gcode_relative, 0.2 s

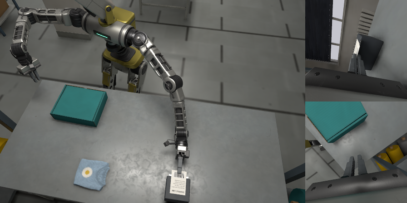R 454 -278 193, 15 16 -97, 99 -8 14, 11. L 515 697 77, 94 34 -6, -6 -2 -100, 0. Base. Camera 836 713 1207, -47 -25 -84, -47 88 0

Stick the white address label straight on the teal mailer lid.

T2 G91 G1 X-4.1 Y-0.8 Z2.0 A0.0 B0.0 C0.0 S3.5
